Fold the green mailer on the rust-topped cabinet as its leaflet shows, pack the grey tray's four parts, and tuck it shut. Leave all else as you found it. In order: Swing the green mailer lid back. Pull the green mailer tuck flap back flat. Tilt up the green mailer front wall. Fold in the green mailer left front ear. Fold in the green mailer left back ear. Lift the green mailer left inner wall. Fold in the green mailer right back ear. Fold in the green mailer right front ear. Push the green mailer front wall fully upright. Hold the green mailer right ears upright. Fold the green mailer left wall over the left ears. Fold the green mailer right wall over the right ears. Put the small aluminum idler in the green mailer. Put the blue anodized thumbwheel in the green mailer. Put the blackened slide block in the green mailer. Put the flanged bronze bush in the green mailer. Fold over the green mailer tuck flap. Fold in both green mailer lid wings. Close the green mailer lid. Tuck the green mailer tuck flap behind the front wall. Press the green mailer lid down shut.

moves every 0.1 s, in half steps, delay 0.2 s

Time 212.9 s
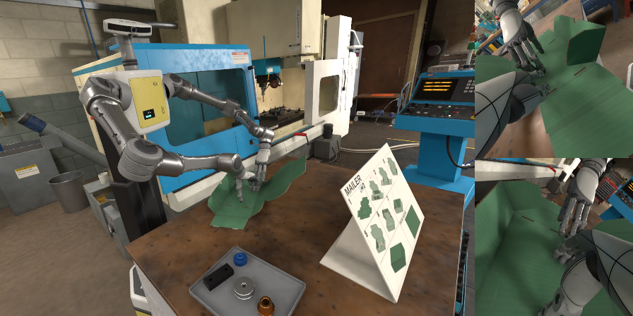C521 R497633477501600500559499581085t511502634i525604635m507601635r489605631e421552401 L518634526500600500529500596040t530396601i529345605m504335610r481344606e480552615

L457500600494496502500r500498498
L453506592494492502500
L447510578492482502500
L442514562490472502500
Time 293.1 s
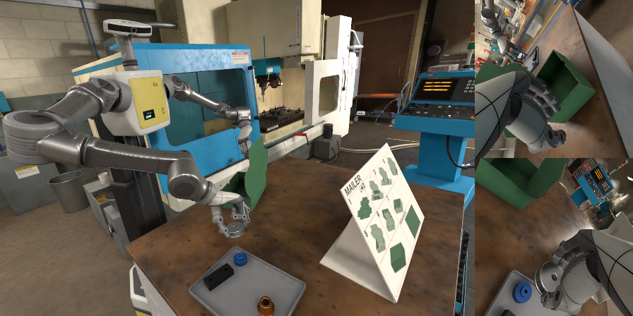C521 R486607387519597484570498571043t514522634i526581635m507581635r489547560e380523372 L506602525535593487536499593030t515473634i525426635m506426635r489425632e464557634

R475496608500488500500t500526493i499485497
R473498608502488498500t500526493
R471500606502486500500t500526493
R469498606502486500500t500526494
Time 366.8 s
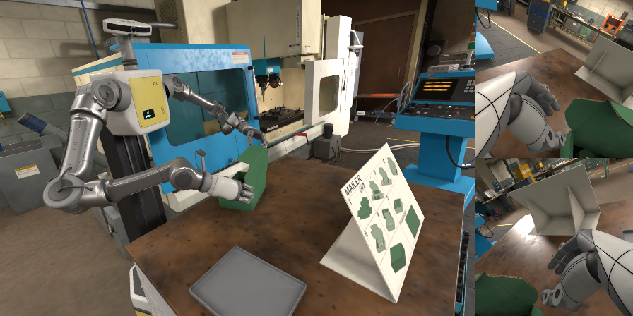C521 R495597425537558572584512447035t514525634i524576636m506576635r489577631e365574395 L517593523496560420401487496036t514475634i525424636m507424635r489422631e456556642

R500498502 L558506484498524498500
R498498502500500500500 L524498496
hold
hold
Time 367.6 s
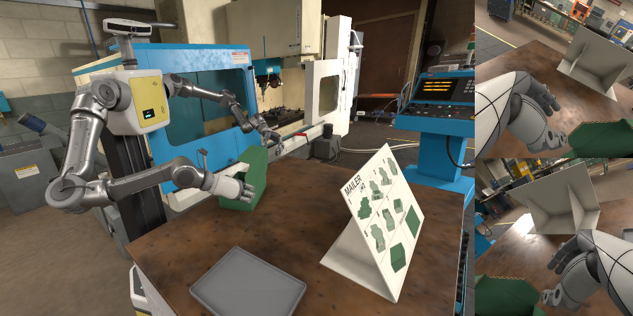C521 R495597425537558573584514447035t514525634i524576636m506576635r489577631e366574395 L533596519475557422403486521036t514475634i525424636m507424635r489422631e474540634

L498500498
R496498500
hold
hold
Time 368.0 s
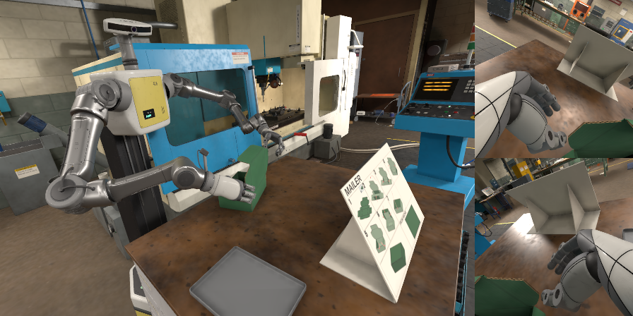C521 R496597425537558573584514447035t514525634i524576636m506576635r489577631e366574395 L534597518475557422403486521036t514475634i525424636m507424635r489422631e474540634

R502498526498500492500 L480498480498500492500
R506496552496498486500 L462498462494498486500
R508496564494498482500 L452500454492496482500
R508496560494498482500 L458498458492496482500
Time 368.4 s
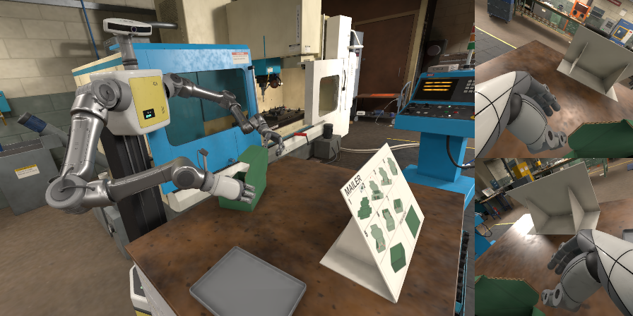C521 R496597425537558572584513447035t514525634i524576636m506576635r489577631e366575397 L534597518476557422403487521036t514475634i525424636m507424635r489422631e473543634

R504498538496500488500 L474498474
R500498514 L488498488498500496500
hold
R498500500
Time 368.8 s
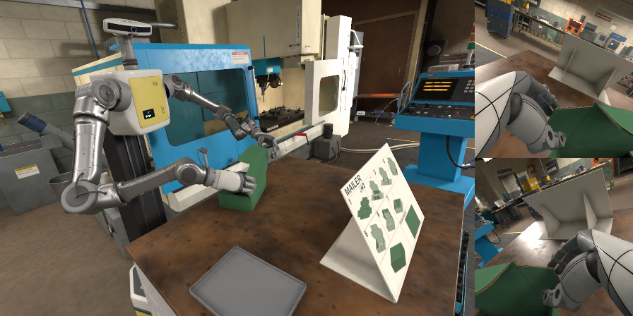C521 R498596437543556571585500448035t514525634i524576636m506576635r489577631e367584406 L525597509484556419402500519036t514475634i525424636m507424635r489422631e464560630

hold
hold
R496498502 L496496502
R496498502 L496494504
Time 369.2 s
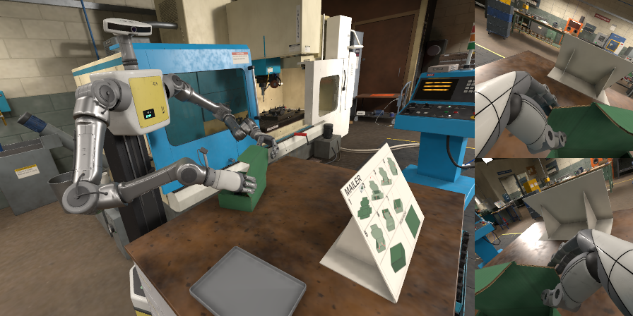C521 R498596438544556571585500447035t514525634i524576636m506576635r489577631e366584406 L525597508484556419402500520036t514475634i525424636m507424635r489422631e464560630

R496498502
hold
hold
Rt500501500i500499500m500499500r500499500 Lt500499500i500501500
Rt501504500i500495500m500496500r500496500 Lt501495500i500505500m500504500r500504500
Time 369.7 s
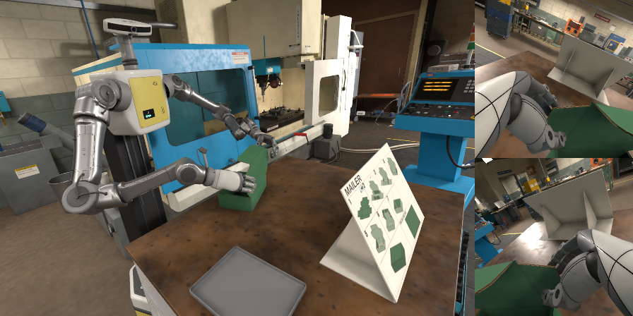C521 R497596438544556571585500447035t514525634i524576636m506576635r489577631e366584407 L525596509484556419402500520036t514475634i525424636m507424635r489422631e464560631

Rt501505500i500494500m500495500r500495500 Li500505500m500505500r500505500
Rt501504500i500494500m500495500r500495500 Lt501495500i500506500m500505500r500505500
Rt501504500i500494500m500495500r500495500 Lt501496500i500506500m500505500r500505500
Rt501503500i500494500m500495500r500495500 Lt501496500i500506500m500505500r500505500
Rt501503500i500494500m500495500r500495500 Lt501496500i500506500m500505500r500505500
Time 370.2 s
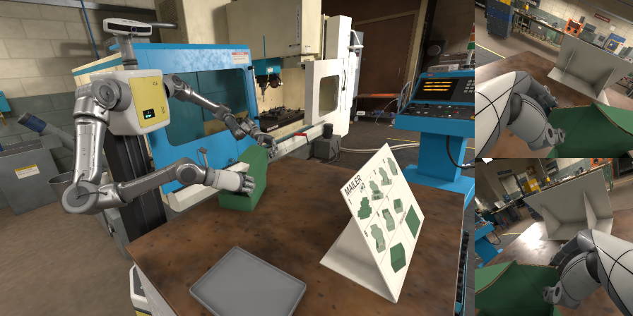C521 R497596438544556571585500447025t515529634i524570636m506571635r489572631e366584407 L525596509484556419402500520025t515470634i525429636m507428635r489427631e464560631

Rt501503501i500494500m500495500r500495500 Lt501496500i500506500m500505500r500505500
Rt501504501i500494500m500495500r500495500 Lt501496500i500506500m500505500r500505500
Rt501505500i500493500m501495500r500495500 Lt501496500i500506500m500505500r500505500
Rt501507500i500494500m501495500r500495500 Lt501496500i500507499m500505500r500505500
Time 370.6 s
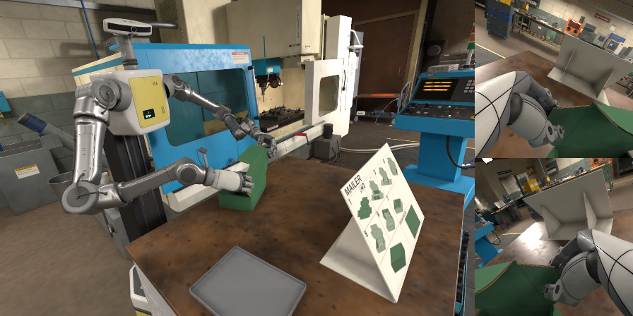C521 R497596438544556571585500447013t516534635i524561636m506564636r489565631e366584407 L525596509484556419402500520012t516465634i525438636m507436635r489434631e464560631

Rt501506500i500496499m500494500r500495500 Lt501496500m500505500r500505500
Rt501506500m500495500r500495500 Lt501496500m500505500r500505500
Rt500503499i500496499m500499499r500499500 Lt500499500i500501500m500501500r500506500
Rt501509496i499494498m500499498r500498499 Lt500494498i499503499m500501499r500501500
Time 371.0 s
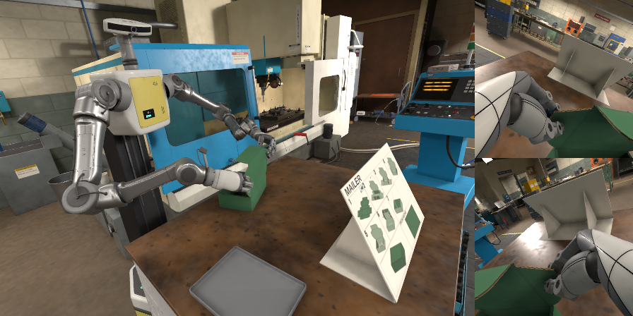C521 R497596438544556571585500447001t517539635i525555636m507558636r489559632e366584407 L525596509484556419402500520001t517461634i525444635m507442636r489440631e464560631

Rt501514495i498491497m499497498r500497499 Lt501488495i498506497m500502498r500502499
Rt502516494i498491496 Lt501485495i498507497m500503498r500503499
Rt501515495 Lt501486495r500503499
Rt501515495r500497499 Lt501487496
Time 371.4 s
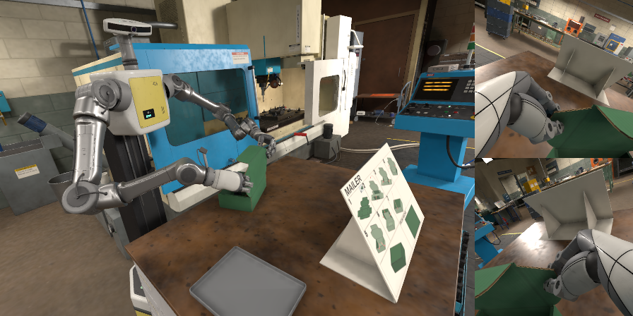C521 R497596438544556571585500447000t517540634i525554636m506557635r489558632e366584407 L525596509484556419402500520000t517459634i525445635m507443635r489442632e464560631

Rt501515495 Lt501487496
Rt501515495 Lt501487496
Rt501515495i497491497 Lt501487495i499507497
R492498504500508500500t501515495 L490498500500492500500t501487495
R486498510500518500500t501515495 L482498502500482500500t501487495
R480498514500524500500t501515495 L474498504498476500500t501487496r500503499e454558490
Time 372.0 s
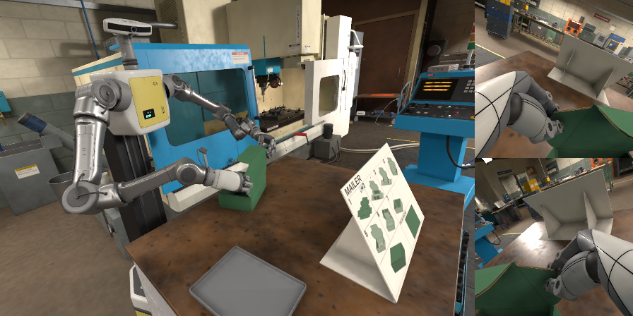C521 R497596438544556570585500447000t517541634i525554636m506557635r489558632e366584407 L525596509484556419402500520000t517459634i525445635m507443635r489442632e464560631

R480498516500526498500t501515495 L472498502498472500500t501487496
R482498518502526500500t501515495 L474498498500472500500t501487496r500504498
R484498518502526500500t501515495r500496498 L474498496500474502500t501487495i498506498
R488496522502526502500t501515495 L476496492500474502500t501487496
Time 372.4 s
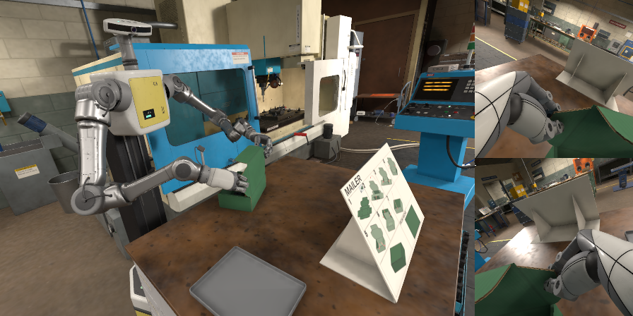C521 R495596439554556563576500435000t517540634i524554636m506557635r489558632e362593419 L522596510497556417400500504000t517459634i525445635m507443635r489442632e455570629

R492496526502526504500t501515495 L476496488500474504500t500487496
R494496528502526506500t501515495r500498499 L476496484502474506500t500488496i498508497m499503499r500503499
R496494528502526508500t500515495 L478494482502474508500t500488496i498510496e486534452
R504494528504522510500t500515495e534510550 L482494478504476510500t500488496i498510496r500501500e500526448
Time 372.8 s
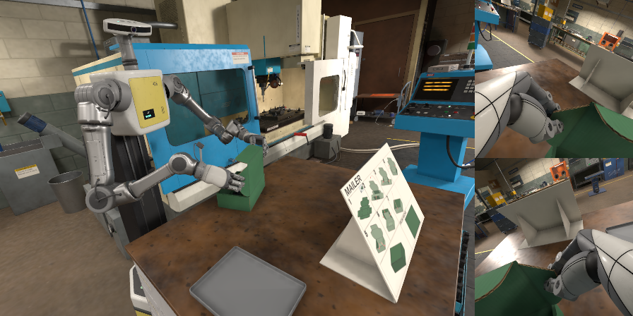C521 R492596441564557552562502422000t517541634i525555636m506556635r489556631e361601437 L519596509512557419401499485000t517458634i525444636m507443635r488443631e447580624

R510492530504520514500t500515495m500499500e544502516 L486492472506480512500t500488496i499509497
R514490528504518516500t500515495e554496496 L488492468508482514500t500488496m500501500
R516492528504516516500t500515495m500498499e558494490 L490492466508482514500t500488495i498510496r500501500
R518492530504514514500t500515495e558492492 L492492464508484514500t500487495m500499500
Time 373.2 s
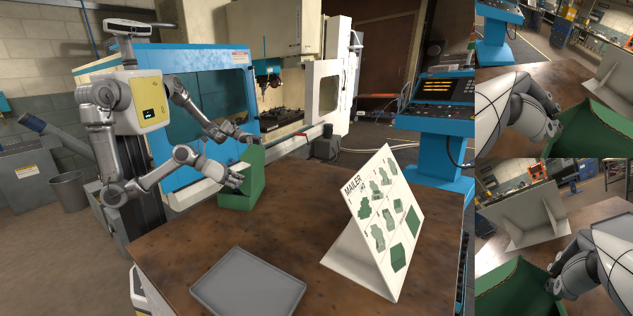C521 R492595446567561542547508412000t517540635i525556636m506555635r489555630e367603447 L516595507522561424406493467000t517459634i525442636m506444634r488445631e446586614

R522494530502510512500t500515495e556490496 L492494462508490512500t500487495
R524496532502506512500t502516494i498486495e556490498 L494494460506492510500t501486495m500502498r500501500
R524496536504504512500t502516494e556490500 L494496458506494510500t501486495m500504498
R520498532504502508500t502516494e542492500 L492498464504498508500t501486495m500505498
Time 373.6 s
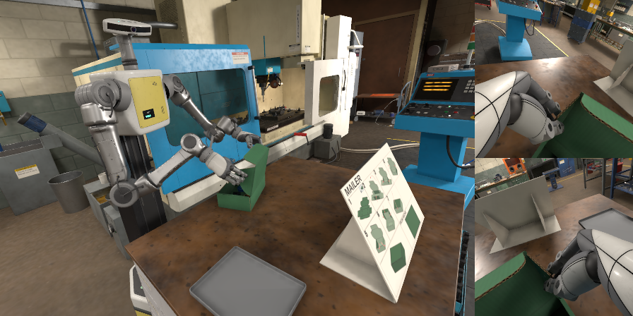C521 R495594448566567534534514407002t517540635i525560637m506556635r489555630e377602447 L516594502526567431412487454003t517460634i525438637m506442635r488446631e450588602

Rt502517494 Lt501486495i498518494r500501500
Rt502517494 Lt501486495
Rt502518494 Lt501486495
Rt502518494 Lt501486495r500501500
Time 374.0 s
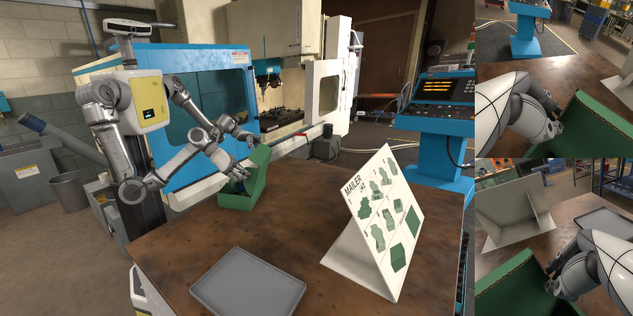C521 R497593451564571530526516405008t516538635i525565638m506559636r489555630e384600447 L516593499527571435416485448008t517460634i525433638m506439636r488447631e453589594

Rt502516495i497481494m500495497 Lt501487496i498518495
R506502518504486500500t501507498i499491498m500498499 L490504484496512502500t500494498i500508498m500503499
R500502520504482498500t500499500i501500500m500500501e494494470 L484502484494518502500t500500499i501500500m500499500r500499500
R496502520504480498500i500499500m500501500r500501500e488494462 L480502488494522504500t500500499i500501500
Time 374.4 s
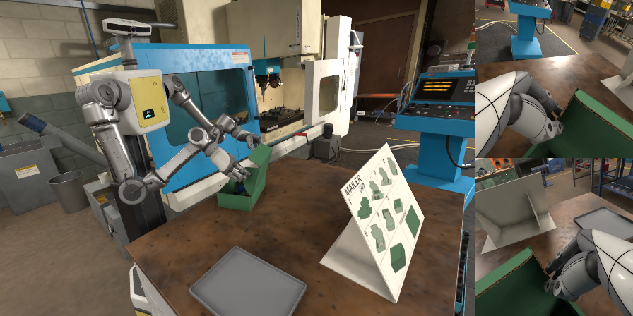C521 R497593451564571530526516405008t516538635i525566638m506560636r489555630e384600447 L516593499527571435416485448008t517460634i525433638m506439636r488448631e453589594

R492500514506480498500i500497499 L482500492496520504500i499503499r500498500
R494498510506482500500t500501499i499498499r500502500 L488500494496518504500t500499500i499504499m500498500r500498500
R498496510506484500500t500498500i500503500m500502500r500503500 L490498492496518504500t500502500i499501499m500497500r500497500
R504496510506484502500t499495500i499505499m500506500r500507500 L496496490496516504500t499505500i499498498m500494499r500493500
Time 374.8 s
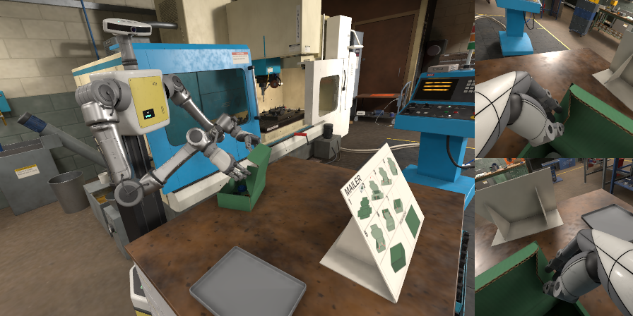C521 R496594454561569538536518409012t516536635i525568639m506560636r489556630e382600442 L513593497520570431412482457012t517461634i525428639m506438636r488447631e452588597

R508498508506484502500t499493499i500512497m500508499r500510501 L500496488498514504500t499508500i500495497m500493499r500492499
R510498508504486502500t499492499i500512494m500509499r500511501 L500498486498514506500t498510500i501493496m500492499r500488500
R510498506504488502500t499491499i501516495m500509499r500511501 L500498486498514506500t498511500i501494496m500491500r500485501
R508498506506488502500t499493500i501513497m500508500r500510500 L500498490498514506500t499507500
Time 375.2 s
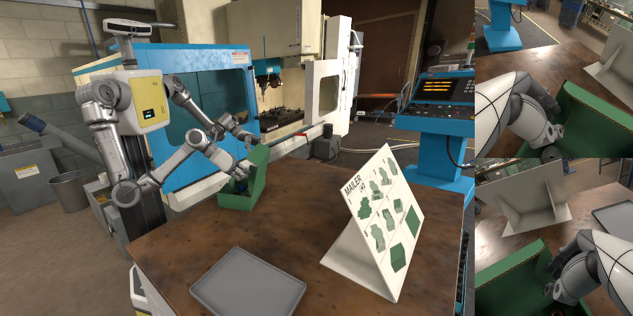C521 R497593456556568547546522414020t516532635i524570637m506566636r489563630e383599439 L512593495510569428408479467021t516466634i524426637m506432635r488440630e454586600

R504498504506486502500t499497500 L500498492498514506500t500502500i501499499r500492500
R504498504504486502500t500500501i501504501 L500498494496512504500r500496500
R504498502504488502500t500501500i501501502 L500498494496512504500i501502501
R502498502504490500500i501498502 L500498496498510502500i501502502
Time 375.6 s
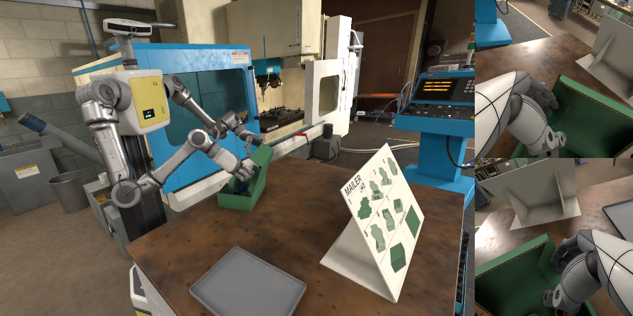C521 R499593458550567555553526420041t514524634i524585632m506576635r489576631e384597436 L512593493500568427406474476038t514476634i525420633m507423635r488425631e457584601

Ri501495502 Li500502502
Ri501495502
Ri500495502 Li500501501
Ri500496501
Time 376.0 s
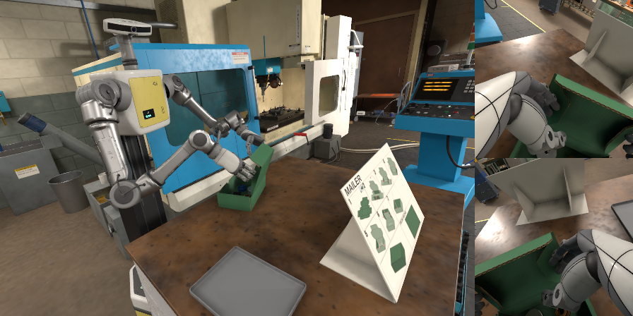C521 R499593458545566559558528424040t514525634i525584634m506577635r489577631e385596433 L512593492494567426406472483036t514475634i525422634m507423635r488423631e458583602

hold
Ri500499500
hold
R490498494502492498500t500498500i500502500m500502500r500502500 L498498510498508500500t500502501i500496501m500498500r500498500e506488522
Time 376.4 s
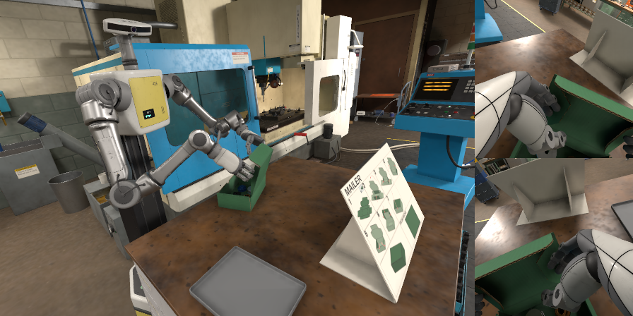C521 R499593459546566560558528424036t514525634i525577636m506577635r489577631e385596433 L512593492494567426406472483035t514475634i525424635m507423635r488423631e458583602

R474498480506480494500i500503500 L496498528492522500500e506474558
R464498468508470490500i500504500 L498498544488532500500t500502500i500495500
R464498466506466488500r500501500 L498498548488536498500
R468500468506466488500i500503500 L502498544488534494500
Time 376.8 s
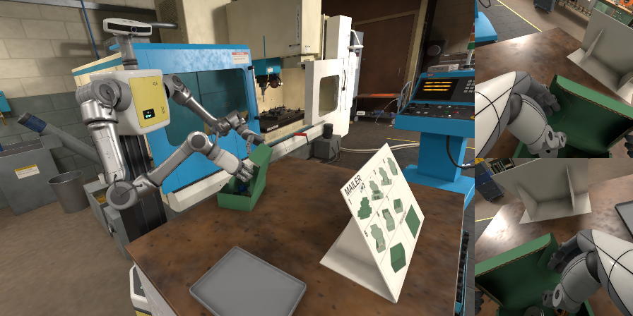C521 R497593457543564564564529428038t514523634i525577635m506578635r488579631e381596430 L512593494489565425405472490038t514477635i525423636m507422635r488421631e459580608

R476502468504468486500 L504504538486534492500
R480506468504468484500e464460432 L508506536486534492500
R484506466502466484500i500499500e472454430 L512506536488534492500
R486506460502466484500e482450432 L518506538488534490500i501500500
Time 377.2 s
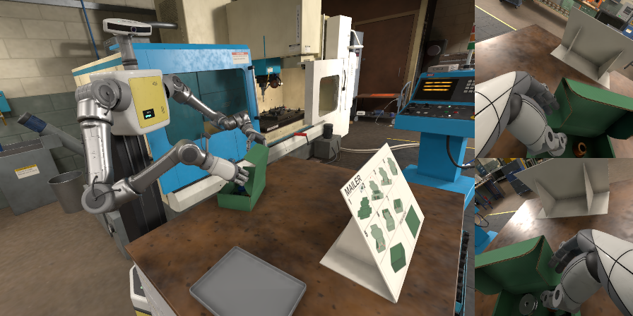C521 R490593451531558575581525447040t514523634i525580635m506579635r488579631e371591416 L511593503472559424404476516041t514477634i525420635m507421635r488421631e459571623

R490506458500468484500e490448436 L522506538488534488500i500501500
R502510458500470490500 L532508532494532492500i500502500
R522514460498474504500 L546512518504528500500
R540518462498476516500 L558516500514524508500
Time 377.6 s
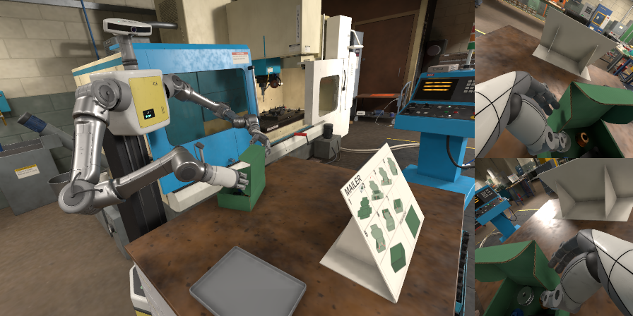C521 R487595444518555582594515469040t514523634i525579635m506579635r488579631e366581402 L514595510457555428410485542041t514477634i525420635m507421635r488421631e466556633

R552520466496476524500 L564518486520524514500
R544514476496482522500 L548512484518520514500
R520504488 L522502492e528490456
hold
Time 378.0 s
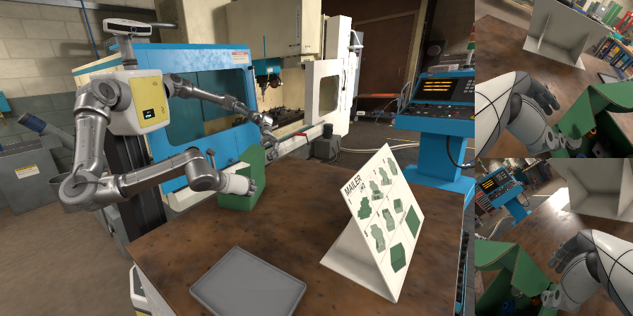C521 R494599436498556583596523487040t514523634i525579635m506579635r488579631e381570394 L524599512442557441421477556040t514477634i525421635m507421635r488421631e479545623

hold
hold
hold
R504502500
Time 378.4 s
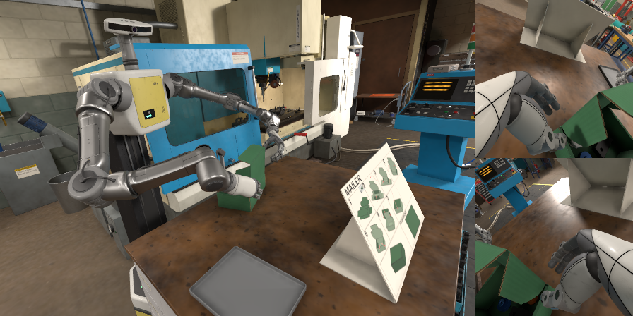C521 R496600435492557582596528490040t514523634i525579635m506579635r488580631e386568394 L527599511438557446424473559040t514477634i525421635m507421635r488421631e482543619

R504502500 L502502498
R502500500 L502502500
hold
hold
